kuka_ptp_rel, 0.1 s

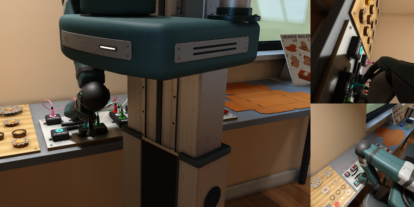R joints 106 82 129 -93 -63, -66 -357 55, -67 -40 -63, 49 -87 3, 0, tips 17 36 107, 19 55 107, 7 45 63. Torso joints 823. Base. Camera 421 499 426, -65 -70 -31, -74 67 2

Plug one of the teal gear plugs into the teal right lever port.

PTP_REL {A1 0.08, A2 -0.48, A3 0.13, A4 0.98, A5 0.63}
GRIP(0.4)
